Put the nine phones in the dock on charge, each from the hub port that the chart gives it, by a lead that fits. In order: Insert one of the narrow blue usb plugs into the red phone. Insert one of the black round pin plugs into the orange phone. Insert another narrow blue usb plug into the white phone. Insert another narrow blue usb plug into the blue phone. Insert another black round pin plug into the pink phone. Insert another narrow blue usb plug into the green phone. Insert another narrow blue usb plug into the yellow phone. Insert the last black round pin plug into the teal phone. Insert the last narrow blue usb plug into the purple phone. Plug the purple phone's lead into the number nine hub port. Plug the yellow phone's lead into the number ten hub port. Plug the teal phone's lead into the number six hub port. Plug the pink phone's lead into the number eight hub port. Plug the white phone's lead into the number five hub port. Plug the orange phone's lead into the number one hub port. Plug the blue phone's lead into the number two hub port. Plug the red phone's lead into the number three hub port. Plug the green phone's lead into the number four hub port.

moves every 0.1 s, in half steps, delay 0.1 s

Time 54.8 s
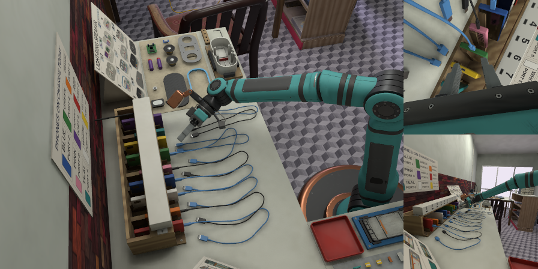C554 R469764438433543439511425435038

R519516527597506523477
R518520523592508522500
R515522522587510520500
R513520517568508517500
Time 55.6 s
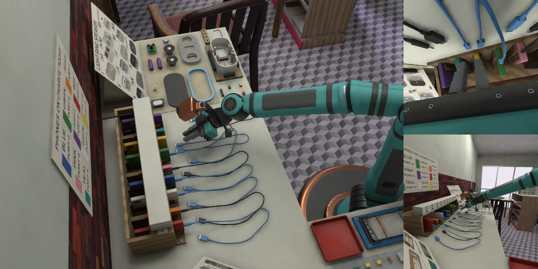C554 R473769444420559488514499401015

hold
hold
R497502499
R493510498
R484524498
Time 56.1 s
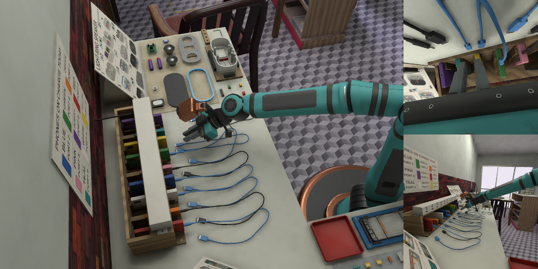C554 R473770444420559489514500401015

R480534497501498502500
R480538497
R484534498
R490526497
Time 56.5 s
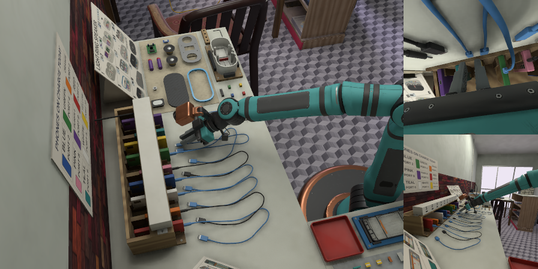C554 R469776444420559489514500401015

R497516497
hold
hold
hold
